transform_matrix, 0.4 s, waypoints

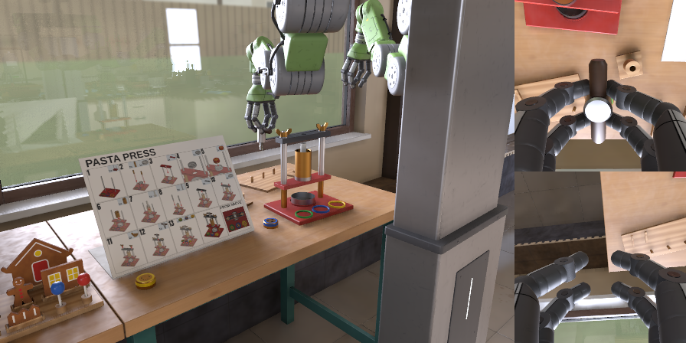R 535 -513 384, 24 -3 -97, 9 100 0, 22, tips 18 -19 146, 18 19 147, -18 19 147, -18 -19 147. L 588 -98 255, 0 2 -100, 2 100 2, 9, tips 18 10 146, 18 -15 146, -18 -14 146, -18 11 145. Base. Camera -466 766 509, 75 -60 -28, -63 -78 -2
right matrix: -0.967 0.092 0.239 0.535 0.088 0.996 -0.025 -0.513 -0.240 -0.003 -0.971 0.384; gripper: 0.022; thumb: 0.018 -0.019 0.146; index: 0.018 0.019 0.147; middle: -0.018 0.019 0.147; ring: -0.018 -0.019 0.147
left matrix: -1.000 0.021 0.004 0.588 0.021 1.000 0.016 -0.098 -0.003 0.016 -1.000 0.255; gripper: 0.009; thumb: 0.018 0.010 0.146; index: 0.018 -0.015 0.146; middle: -0.018 -0.014 0.146; ring: -0.018 0.011 0.145
base: 0.000 0.000 0.000

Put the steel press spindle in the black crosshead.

right matrix: -0.967 0.092 0.239 0.535 0.088 0.996 -0.025 -0.513 -0.241 -0.003 -0.971 0.384; gripper: 0.023; ring: -0.018 -0.020 0.146
left matrix: -0.873 -0.488 -0.004 0.562 -0.488 0.872 0.023 -0.131 -0.008 0.022 -1.000 0.305; gripper: 0.000; thumb: 0.018 -0.021 0.126; index: 0.018 0.030 0.115; middle: -0.018 0.028 0.117; ring: -0.018 -0.029 0.117
